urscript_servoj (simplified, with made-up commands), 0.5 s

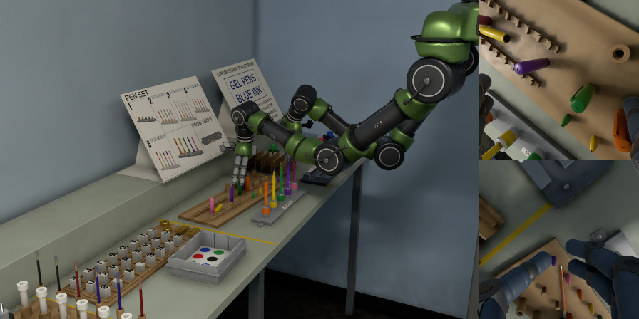R joints -21 25 104 -31 -102 -139, 586 -82 952, -3 2 -100, -83 55 3, 14, tips 0 -16 146, 12 15 147, -12 16 147. L joints -11 41 70 11 -101 122, 681 142 910, -9 43 -90, 30 -85 -44, 126, tips 0 75 146, 12 -74 147, -12 -74 147. Torso joints 575. Base. Camera -95 1711 1545, 42 -85 -30, -90 -44 0
right: servoj([-0.3684, 0.4354, 1.8151, -0.5419, -1.7878, -2.4316])
right: rq_move(226)
right: set_thumb([0.000, -0.016, 0.146])
right: set_index([0.012, 0.015, 0.147])
right: set_middle([-0.012, 0.016, 0.147])
left: servoj([-0.1910, 0.7140, 1.2151, 0.1921, -1.7553, 2.1253])
left: rq_move(0)
left: set_thumb([0.000, 0.075, 0.146])
left: set_index([0.012, -0.074, 0.147])
left: set_middle([-0.012, -0.074, 0.147])
set_torso([0.575])
set_base([0.000, 0.000, 0.0000])

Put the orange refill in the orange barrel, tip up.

right: set_middle([-0.012, 0.015, 0.147])
left: servoj([-0.2111, 0.7006, 1.2333, 0.1848, -1.7643, 2.1424])
left: set_thumb([0.000, 0.076, 0.145])
left: set_index([0.012, -0.074, 0.146])
